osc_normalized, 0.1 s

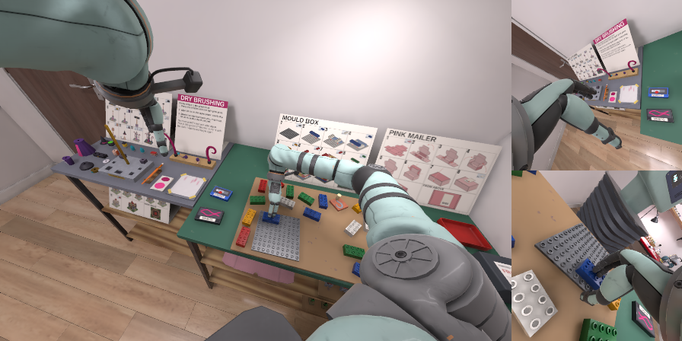R 402 -329 48, -2 2 -100, -74 68 3, 42, tips 12 13 105, 17 68 106, 3 67 106. L 475 -44 399, 0 0 -100, -100 0 0, 81, tips 13 10 103, 18 -89 104, 3 -90 105. Base. Camera 124 -47 594, 61 -41 -67, -52 -85 6

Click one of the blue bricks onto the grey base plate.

[0.001, -0.004, -0.004, -0.018, -0.011, -0.002, -0.09, 0.000, 0.000, 0.000, 0.000, 0.000, 0.000, 0.000, 0.000, 0.000, 0.000, 0.000, 0.000, 0.000, 0.000, 0.000, -1.00, 0.000, 0.000, 0.000, 0.000, 0.000, 0.000, 0.000, 0.000, 0.000, 0.000, 0.000, 0.000]
